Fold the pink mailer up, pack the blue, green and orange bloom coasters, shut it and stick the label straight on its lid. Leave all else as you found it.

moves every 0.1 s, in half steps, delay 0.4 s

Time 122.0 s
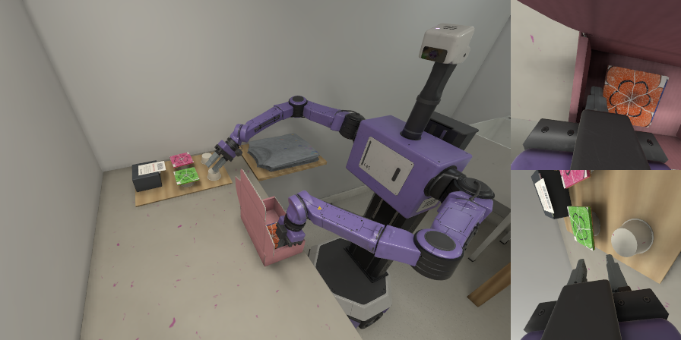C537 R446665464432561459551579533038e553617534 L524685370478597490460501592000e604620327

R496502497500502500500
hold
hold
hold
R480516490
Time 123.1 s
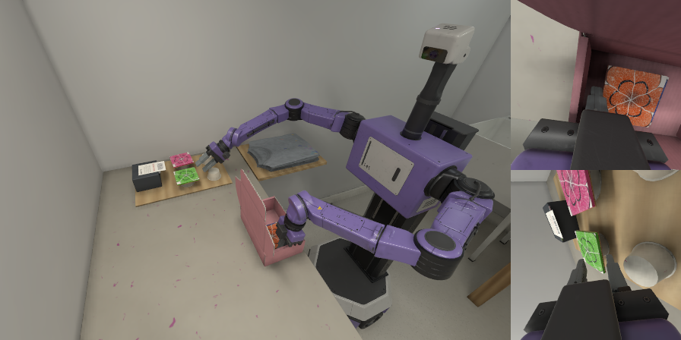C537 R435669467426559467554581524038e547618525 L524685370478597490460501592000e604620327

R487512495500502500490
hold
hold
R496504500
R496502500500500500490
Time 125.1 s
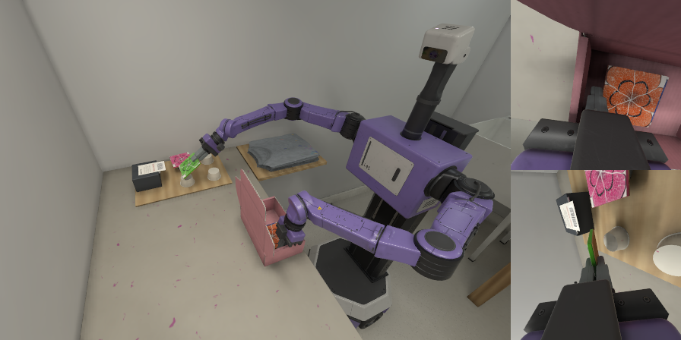C537 R431656463427559465553581526008e546614523 L524685370478597490461501592000e604620327

R648480485506440493500
R638482474506440493500
R627486460506438495500
R608492433509438496500
R592496410510436498500e468496475
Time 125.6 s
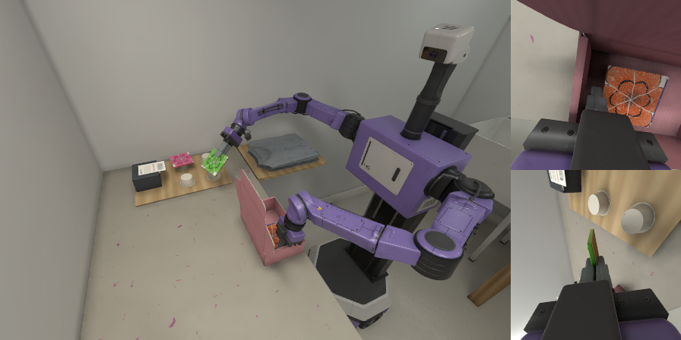C537 R462648463448563443541577548008e560615541 L524685370478597490461501592000e604620327

R573502384510436498500
R559508368510434498500
R551510356511434499500
R548510353512434501500
R548510353512434501500e421486369
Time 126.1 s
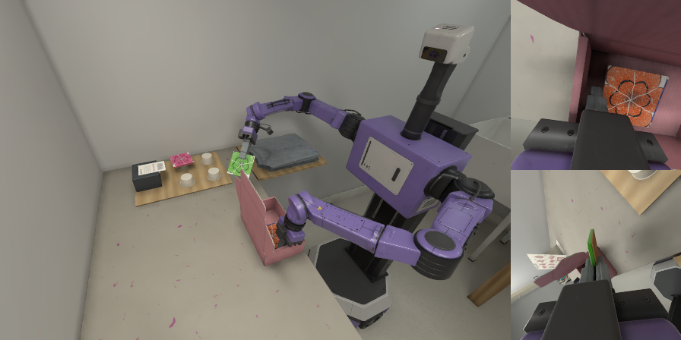C537 R489645453479568430518573566008e564615545 L524685370478597490461501592000e604620327

R545508361512438501500e430494361
R533506401506456499500e457496399
Re479498446
hold
R498500501500500500500
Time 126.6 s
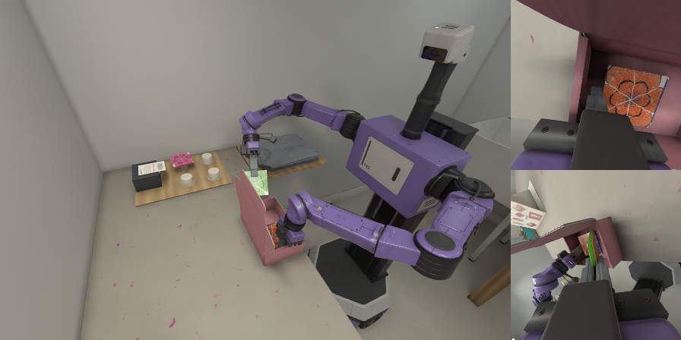C537 R501647424513575435484567573008e547611524 L524685370478597490461501592000e604620327

hold
hold
hold
hold
R510516469503500501500
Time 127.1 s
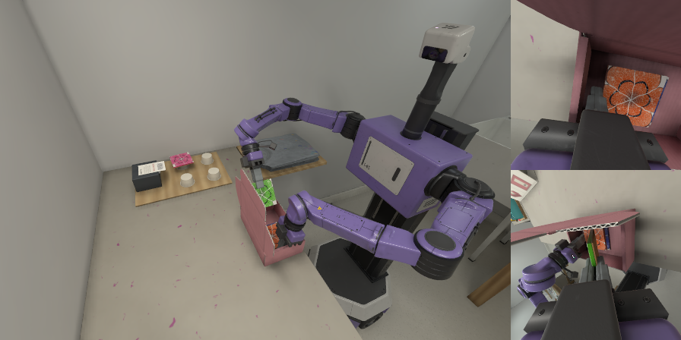C537 R505648412525576441470565570008e541611511 L524685370478597490461501592000e604620327

R523530436506500504500
R533544411511500504500e483502437
R535546406511500504500
R532546414508500503500
R529546425505500502500
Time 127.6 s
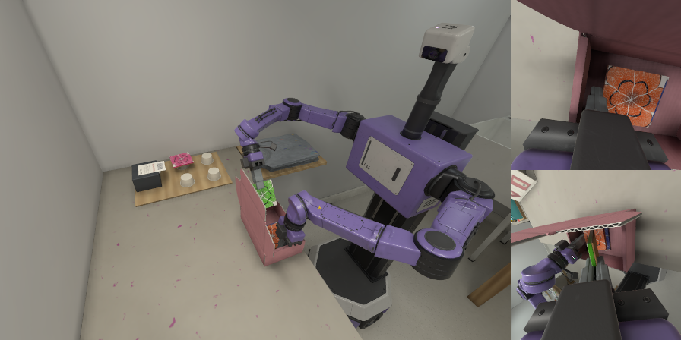C537 R506649410525577441470564571008e541611511 L524685370478597490460501592000e604620327

R525546435504502503500
R521546446
R515544457
R509538472e497522479
R504526485e498516486
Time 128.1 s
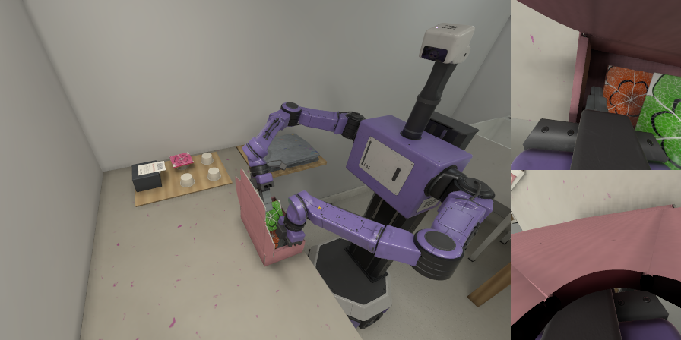C537 R513658392523581447468558575008e538611497 L524685370478597490460501592000e604620327

R501514493500500500510e499510494
R499508498500500500507
hold
hold
hold
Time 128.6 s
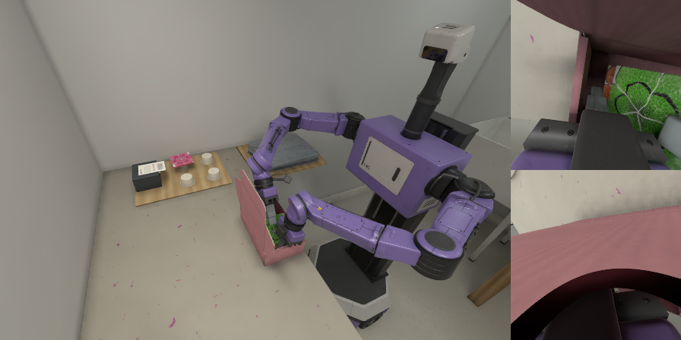C537 R516665384522582447468558575008e537614490 L524685370478597490460501592000e604620327

R494500505
R492502511500500500506
R491504513
R493508512500500500515
R494516510
R494522510502500499512
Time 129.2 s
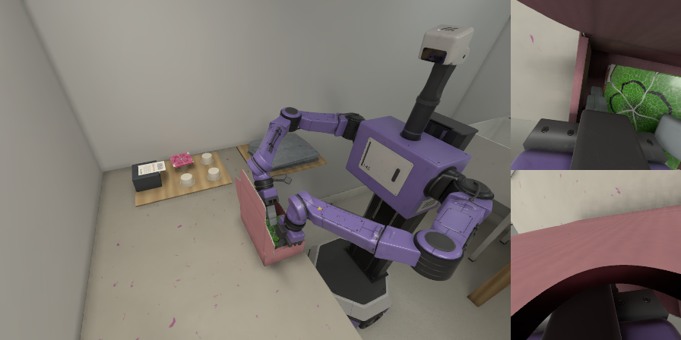C537 R516666384522582447468558575015e537614490 L524685370478597490461500592000e604620327

R492528511
R492530511500500500510
R492532511
R494530510500500500505
R494524512
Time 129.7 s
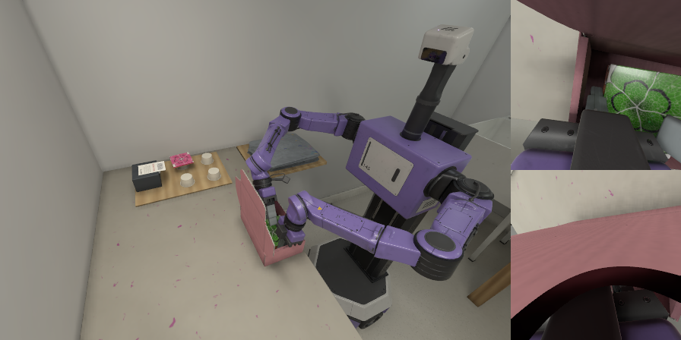C537 R515668387522582447468557575044e537615492 L524685370478597490461501592000e604620327

R493518514
R490512520
R485506525e501510522
R488502521
hold
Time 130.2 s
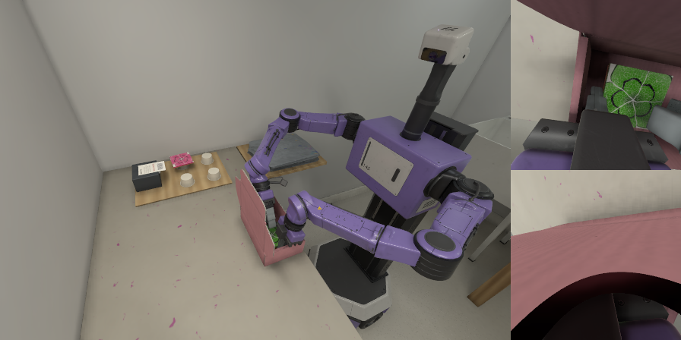C537 R514674390522582447468557575059e537617494 L524685370478597490460501592000e604620327

hold
hold
hold
R491472513 L496474497
R485442529 L495432498e502470499
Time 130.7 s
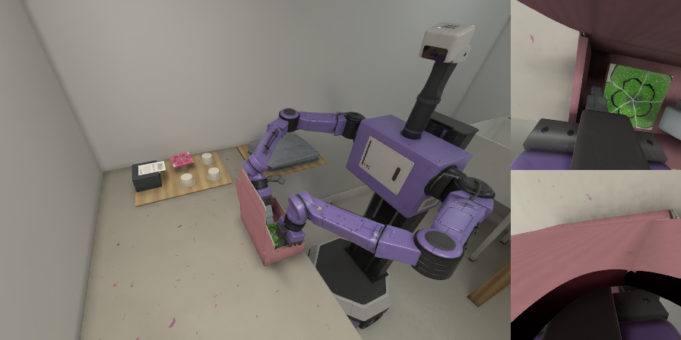C537 R512675394522582447468557575059e537618497 L524685370478597490461501592000e604620327

R478420552497504499500 L494392496500502500500e505450497
R479418572497506499497 L497378495501506502500e512452492
R472424591495504503500 L503382479503524507500e528460476
R465432599493492508485 L505392460507548514510e554484450
R459434590491466522500 L511406435510576522507e581510428
R456432576491438537500 L518412416512598530510e599532420
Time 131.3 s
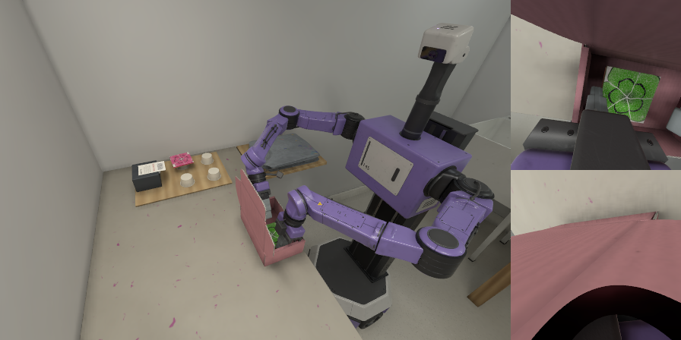C537 R510668398522582447468557575059e538615501 L523677369478597490461501592000e604616327

R454428562489414552500 L523418403514610533500e600542431
R451428556490402558500 L522418401514614535513e580540449
R449432551489396561500 L508428410514612533500e543536473
R446434545489396561500 L491438425513608532513e499522498
R442450527490402558500 L465462444512598530500e452514525
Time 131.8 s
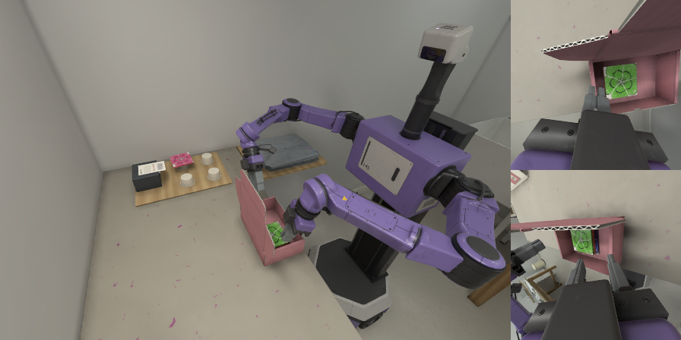C537 R503652417520581445453558567042e542612514 L525654360467594506498493600016e616613317

R439464507490408553500 L443480463510586526500e416510551
R434480478490416549500 L440494480509566520500e408500559
R434492463492426544500 L451502490507548514500
R453500467495450531500 L471502496502526510500
R477500480 L487500500500512504500
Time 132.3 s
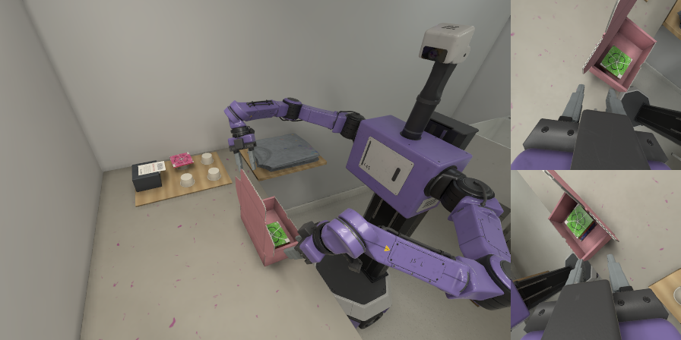C537 R492638427521586453404528507042e540609508 L526639342466583544572493569042e624620312

hold
hold
hold
L500502500
hold
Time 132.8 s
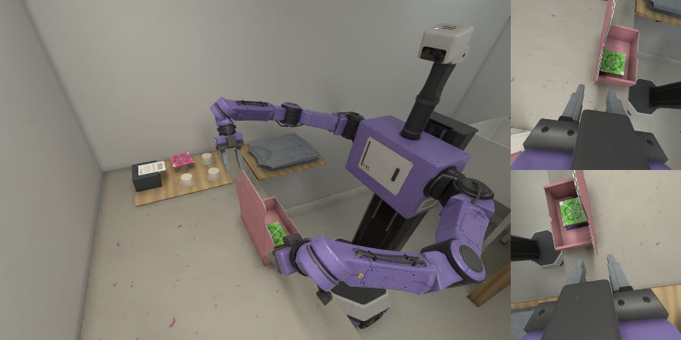C537 R480635422518589458408501461042e538608491 L517638339475577559592499540042e610619321

R502500499
R504498500
hold
hold
hold
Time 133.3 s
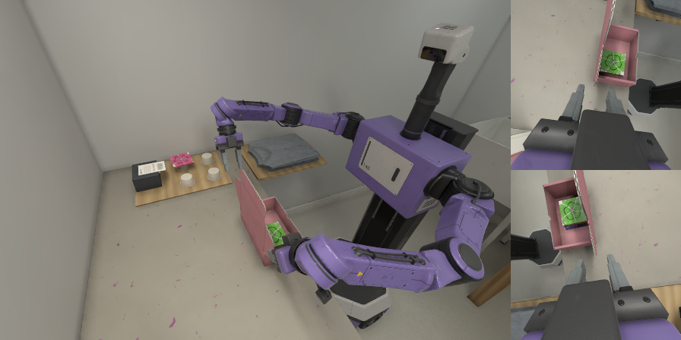C537 R480635422518589458408500461042e538608491 L517638339475577558592499540042e610619322

R506524488 L493520514
R512548479 L488540530
R517568470 L483558543500502500500
R516570468500502500500 L481560544
R513560472 L483550539
